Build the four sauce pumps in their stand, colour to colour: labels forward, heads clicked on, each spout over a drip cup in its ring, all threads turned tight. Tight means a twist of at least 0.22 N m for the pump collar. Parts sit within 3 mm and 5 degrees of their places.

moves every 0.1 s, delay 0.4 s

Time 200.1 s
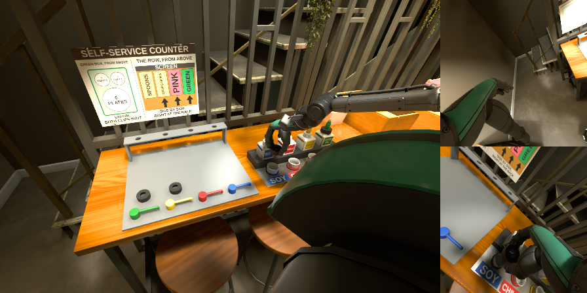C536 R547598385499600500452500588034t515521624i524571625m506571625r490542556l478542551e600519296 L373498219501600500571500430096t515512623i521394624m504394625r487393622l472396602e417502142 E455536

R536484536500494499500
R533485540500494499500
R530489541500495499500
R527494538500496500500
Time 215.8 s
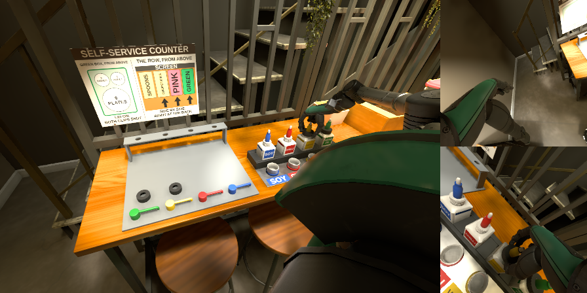C536 R587603419499600499454500589036t514519625i524571626m506570626r490540566l478540559e590536318 L373498219501600500571500430096t515512623i521394624m504394625r487393622l472396602e417502141 E455536

R499500501500534500500t502517497i499492498m500493497
R499499501500534500500i499491498r500500497l500500497
R500499501501539500500m500492497r500500497l500500498
R500499500501548499500t503516497l500500498
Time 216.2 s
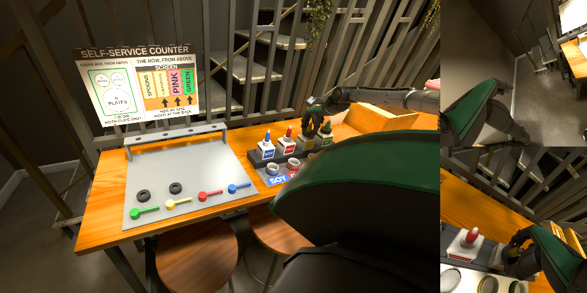C536 R587603419500600500496500600035t514519624i524570625m506569626r490540565l479540559e592531314 L373498219500600500571500430096t515512623i521394624m504394625r487393622l472396602e416502142 E455536

R501500501501554499500m500493498r500500497l501501498
R501500501501557499500
R501500501501553499500t502508499i499496499m500496499r500500499l500500499
R501500500500544499500t499500500i500499500m500500499r500500501l500499501
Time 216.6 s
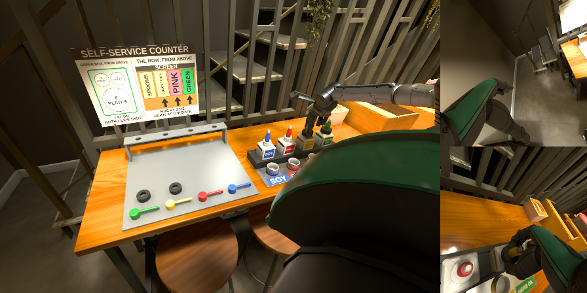C536 R586603419500600500557500582034t514520624i524570625m506569625r490540561l479540555e589529318 L373498219500600500571500430096t515512623i521394624m504394625r487393622l472396602e417502142 E455536

Rt500499500i500501500m500501500
R500500498499493500500t500499500i500502500m500502500
R501499499500468500500t501498500i500503500m500502500
R501500498499453500500t501498500i500503500m500503500
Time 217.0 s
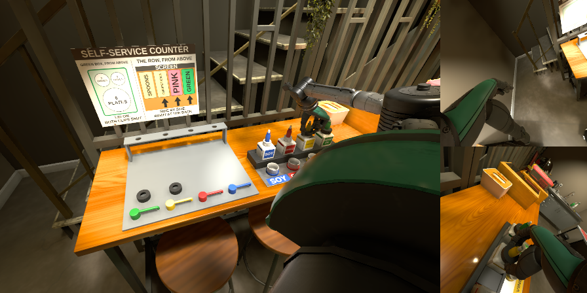C536 R587603419501600501598499522035t513519624i524570626m506569625r490540559l479540554e578542329 L373498219500600500571500430096t515512623i521394624m504394625r487393622l472396602e417502142 E455536

R500500498499446501500t501495500i500506500m500507500r500500502l500500502e527468472
R499500499499444501500t501496500m500506500l500500503
R499500499499448501500t501498500r500500502l500500503
R500499500500457501500t501502500r500500502
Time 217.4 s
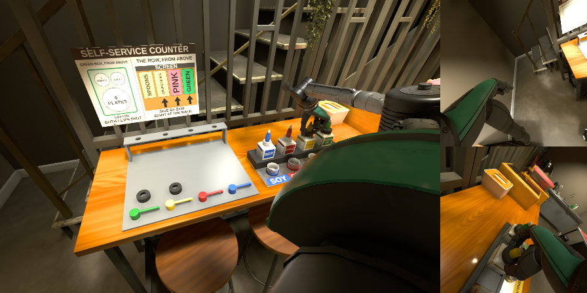C536 R587603419501600501589498546040t514517625i524573626m506572625r490540560l479539554e581539326 L373498219501600500571500430096t515512623i521394624m504394625r487393622l472396602e417502142 E455536

R500499501500464501500r500500502l500500502
R501499500500466501500r500500502
R501500500500466501500r500500502
R501500500500466501500
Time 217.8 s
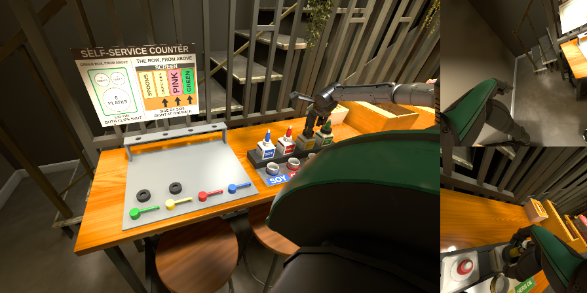C536 R587603418501600500532500595049t515513625i524578626m507578625r490540563l479539557e590528316 L373498219501600500571500430096t515512623i521394624m504394625r487393622l472396602e417502142 E455536

R499500500500466501500t500502500i499497500m500497500
R499500501500465500500t500505500i499494500m500495500
R499500501500466500500t500505500m500495500
R498499500500477500500t500505500i500494500m500495500
